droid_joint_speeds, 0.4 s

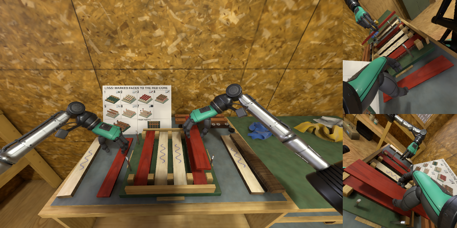R joints 65 37 -44 88 97 -86 -50, 508 -102 541, 0 11 -99, -2 99 11, 41, tips 15 17 125, 24 74 125, 6 74 125, -10 42 56, -22 42 51. L joints 52 53 -38 89 99 -88 -65, 487 250 470, 0 0 -100, -1 100 0, 55, tips 15 -12 124, 24 -82 126, 7 -82 125, -10 -40 66, -21 -39 59. Torso joints 274. Base. Head 0 26. Camera 134 0 871, 85 0 -52, 0 -100 0

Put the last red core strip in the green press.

[-0.16, -0.22, -0.12, 0.04, -0.18, 0.30, 0.04, 0.72, 0.000, 0.000, 0.000, 0.000, 0.000, 0.000, 0.000, 0.000, 0.000, 0.000, 0.000, 0.000, 0.000, 0.000, 0.000, -0.05, -0.01, -0.02, -0.02, -0.02, 0.05, -0.05, 0.43, 0.000, 0.000, 0.000, 0.000, 0.000, 0.000, 0.000, 0.000, 0.000, 0.000, 0.000, 0.000, 0.000, 0.000, 0.000, 0.000, 0.000, 0.000, 0.000, 0.00, 0.00]
